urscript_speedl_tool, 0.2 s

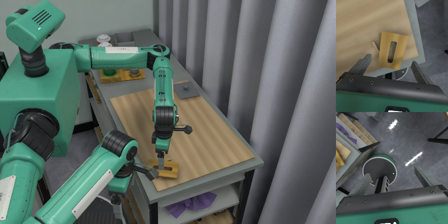R -120 821 619, -1 100 0, -19 0 -98, 110. L -10 981 938, -2 100 1, -15 1 -99, 101. Base. Camera 1080, 0 63 78, 100 -1 0

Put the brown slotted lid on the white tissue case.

speedl(in_tool([0.000, 0.000, 0.000, 0.00, 0.00, 0.00]), a=5) # right
rq_move(0) # right
speedl(in_tool([-0.015, -0.002, 0.104, 0.01, 0.04, 0.00]), a=5) # left
rq_move(20) # left
set_base([0.000, 0.000, 0.00])
